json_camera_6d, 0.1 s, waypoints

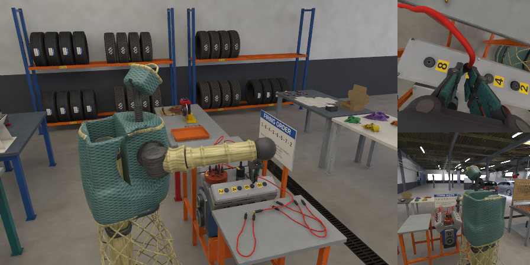R 372 309 1970, 0 91 40, -97 10 -24, 15. Base. Camera 1128, -1 -93 -37
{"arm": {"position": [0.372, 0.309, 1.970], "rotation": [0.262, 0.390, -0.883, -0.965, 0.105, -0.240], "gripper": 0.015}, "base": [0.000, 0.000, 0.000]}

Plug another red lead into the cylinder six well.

{"arm": {"position": [0.372, 0.312, 1.975], "rotation": [0.270, 0.394, -0.878, -0.963, 0.105, -0.249], "gripper": 0.000}, "base": [0.000, 0.000, -0.001]}
